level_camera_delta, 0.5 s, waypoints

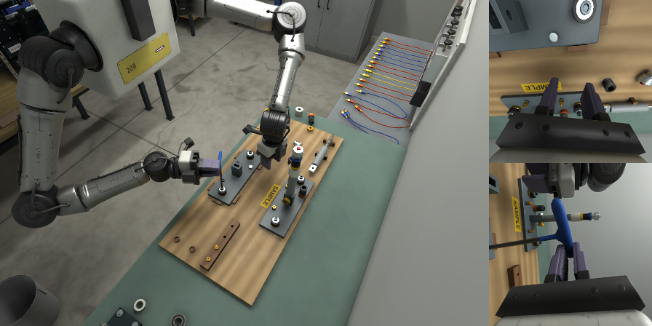R -94 681 545, 100 1 -2, 2 -99 14, 13. L 82 773 650, 0 100 0, 72 -1 69, 40. Base. Camera 865, -1 77 64, 100 1 0

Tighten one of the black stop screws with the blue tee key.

R493505484516520498488 L499500501 B500500500
